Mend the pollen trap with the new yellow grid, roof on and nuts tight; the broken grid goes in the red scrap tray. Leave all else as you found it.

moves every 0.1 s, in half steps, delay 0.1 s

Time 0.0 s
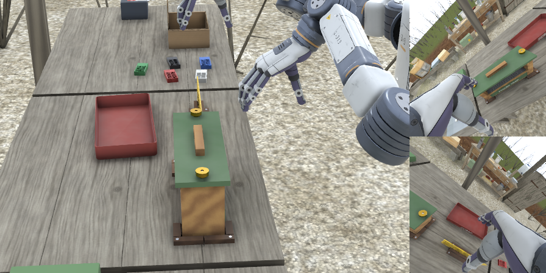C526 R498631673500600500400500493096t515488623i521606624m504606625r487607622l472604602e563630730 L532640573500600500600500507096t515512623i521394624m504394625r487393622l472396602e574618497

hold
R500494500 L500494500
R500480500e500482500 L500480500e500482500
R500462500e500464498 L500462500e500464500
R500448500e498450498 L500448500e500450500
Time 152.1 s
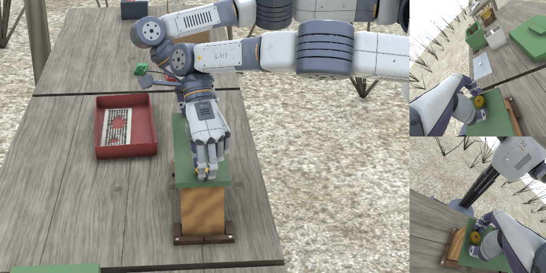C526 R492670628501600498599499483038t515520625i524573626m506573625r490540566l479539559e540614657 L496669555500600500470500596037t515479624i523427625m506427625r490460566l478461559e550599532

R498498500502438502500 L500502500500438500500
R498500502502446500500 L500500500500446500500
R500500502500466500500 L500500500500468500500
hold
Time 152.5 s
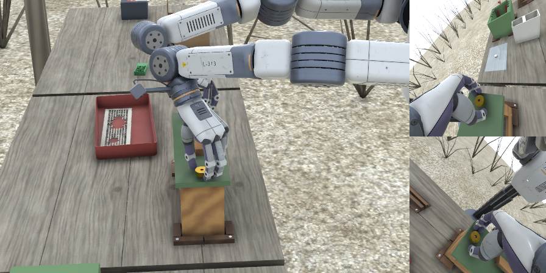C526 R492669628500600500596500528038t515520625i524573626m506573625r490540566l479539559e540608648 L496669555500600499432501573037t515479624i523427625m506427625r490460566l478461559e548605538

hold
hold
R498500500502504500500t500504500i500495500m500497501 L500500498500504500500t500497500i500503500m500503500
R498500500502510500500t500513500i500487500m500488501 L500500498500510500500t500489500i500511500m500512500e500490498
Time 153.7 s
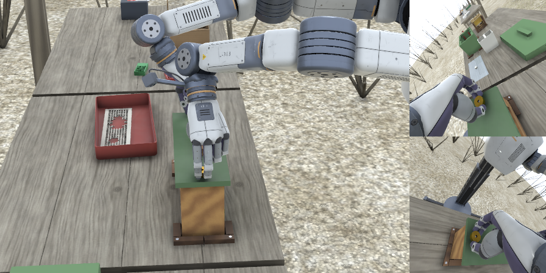C526 R491670628500600500592500462020t514530624i524565625m506565624r491540563l479539557e540610663 L495669555500600499493501600020t517471624i523437624m506436625r490460563l479461557e551595528

R502498500500618500500t504515495i499491497m499494498r500500497 L502500496500616498500r500500497l500500498
R502498500498618500500t504516495r499500497l500500498 L502498496502616500500t498482495i499506499m500508498r500500497l500500498e542472414
R502498498498618500500t504517495i498489497m499493498 L502498496502616500500l500500498
R502498498498616500500m500493498r500501498l500501498 L502498496502616500500i499506498r500499497l500499498e552490409
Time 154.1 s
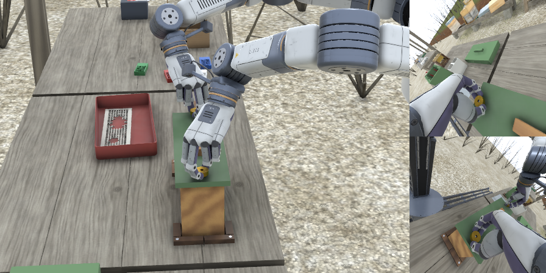C526 R491670628501600501540500409019t514531623i524565625m506564624r491540560l480539554e546606688 L495669555501600499564500577019t517470624i524437624m506436624r490460560l479460554e558589514

R502498498500610502500 L499500494500610500500m500509497l500499498
R502498498500606502500t504517495i498490497m500495498r500501498l500501499e540424538 L499500494502606500500e547506425
R502498498498588500500r499501499l500501499 L497500494502588500500
R500498496498564500500t504518494r499501499 L497498494502564502500r499499499l500499499
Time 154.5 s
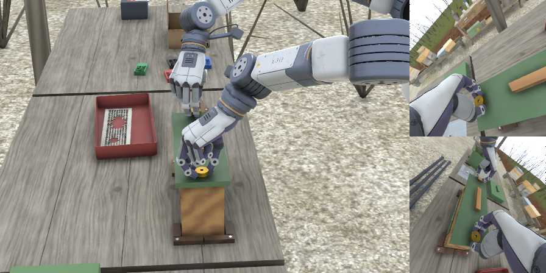C526 R491670628501600500468501405019t515530624i524565625m506563624r491541558l479540552e555596703 L496669555501600499599499514019t516470624i524437624m507436625r491459557l479459552e567588498

R498498496500548500500l500501499e509424467 L498500496502548502500
R498498496500542500500r500501499 L496498498502542500500
R500498498500542500500r500502499e505422443 L498500496502540500500t498484495r500498499
R500498498502542500500e504444455 L498500498500540500500
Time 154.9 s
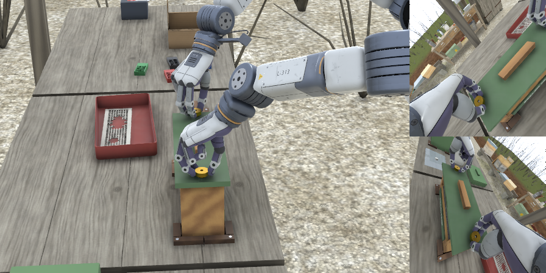C526 R492670628501600499436500423019t515530624i523565625m506563624r490542557l478541551e557582698 L496669555500600499597499477019t516470624i524438624m507436625r490458556l478458551e571590492

R500498498502542500500e503466470 L498500498500542500500t498483494
R498498498502542500500e500482480 L496498498500542500500
R498498498500544500500e499488484 L496498498502542500500e504538482
R498498496502544500500e495500492 L496498498502542500500e504554478
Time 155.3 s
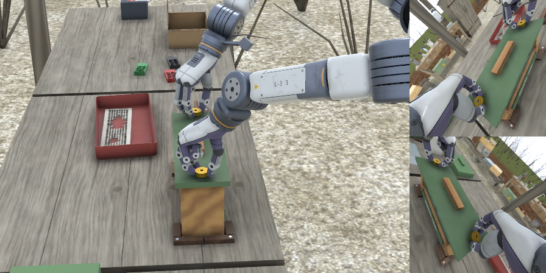C526 R492670628501600499417500444019t515530624i523565625m505563624r490543556l478541551e558575692 L496669555500600498587499451019t516471624i524438624m507436625r490457556l478458551e572592489

R498498496500544500500t504516495l500501500e494516505 L498498498502544500500e500566478
R498500498500556500500t504517495i499489497m500494498e487534511 L498498498502554500500e497572488
R498500498500570500500e479550510 L498500498502570500500
R498498498502584500500e470562499 L498500498502582498500
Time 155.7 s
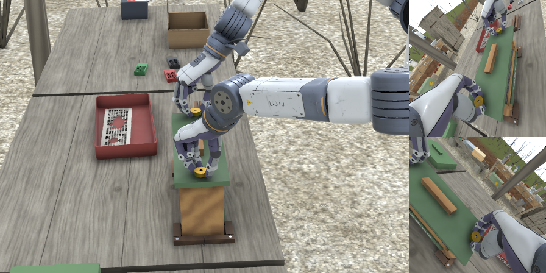C526 R492670628501600499404500471019t514530624i524565625m505563624r490543556l478542551e557577692 L496669555500600499568499427019t515471624i524438624m507436625r490457556l478458551e573603486

R498498498502598500500e460572480 L498500500500596498500
R498500498502610500500 L498498500500608498500
R498500498502618500500 L498500500502616500500
R500500498502618500500 L498500500502618498500
